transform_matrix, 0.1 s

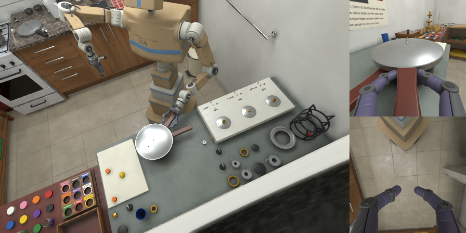R 337 -313 1015, 0 0 -100, 78 62 0, 25, tips 0 -21 146, 0 20 147. L 512 259 896, 94 -22 -26, -22 -97 0, 34, tips 0 25 145, 0 -26 146. Base. Camera 924 585 1970, -40 -25 -88, -38 92 -8
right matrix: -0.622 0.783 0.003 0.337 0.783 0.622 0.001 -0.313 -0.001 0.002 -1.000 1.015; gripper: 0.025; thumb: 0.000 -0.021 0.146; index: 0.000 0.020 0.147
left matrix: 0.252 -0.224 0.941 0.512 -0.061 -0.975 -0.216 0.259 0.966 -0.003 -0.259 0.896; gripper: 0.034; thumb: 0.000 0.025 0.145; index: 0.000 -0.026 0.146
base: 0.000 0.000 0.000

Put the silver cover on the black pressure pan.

right matrix: -0.622 0.783 0.001 0.338 0.783 0.622 0.000 -0.313 -0.001 0.001 -1.000 1.015; index: 0.000 0.020 0.146
left matrix: 0.249 -0.224 0.942 0.512 -0.060 -0.975 -0.216 0.259 0.967 -0.003 -0.256 0.896; gripper: 0.020; thumb: 0.000 -0.007 0.130; index: 0.000 0.020 0.120
